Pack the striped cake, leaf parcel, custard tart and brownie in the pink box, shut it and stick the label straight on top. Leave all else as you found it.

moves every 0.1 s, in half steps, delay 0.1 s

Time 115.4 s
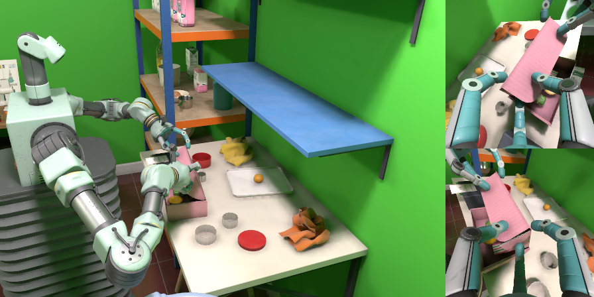C526 R471662539530543585587525457046t500469647i527515647m473516647e445652420 L460662580569554452453482413047t500531647i528484646m473485647e374651658

Li498503500
Rm501497499
Lm500500501
Rt500500499
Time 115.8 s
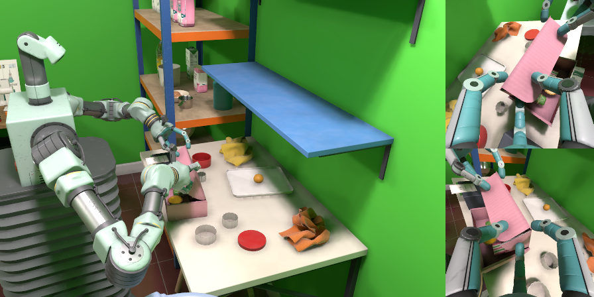C526 R471662539530543585587525457046t500469647i527515647m473515647e445652420 L461662580569553452453482413046t500531647i527485647m473485647e374651658

hold
Li498502499
R500498502 L500498500m500500499 B499500500
R505498503t500500501m501499500 L505498503 B496500500
R511496507 L511498505 B493500500
R516496508 L516498508500500498500i498501500 B490500500
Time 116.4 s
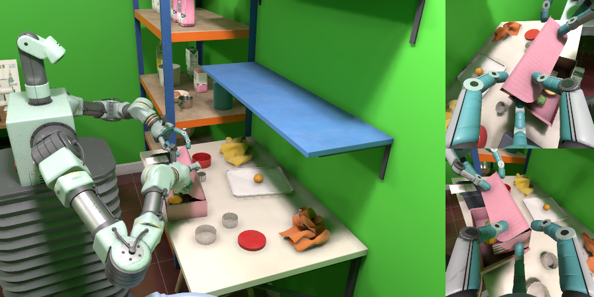C526 R471663539530543585587525457045t500469647i527515647m474514646e445652420 L461662580569554452453482413046t500531647i527485646m473485647e374651657

R520496511 L520496509 B488500500
R526498513 L526498513m501500500 B486500500
R527498515 L528498513 B485500500
R531498516m500499500 L532498514m502500500 B484500500
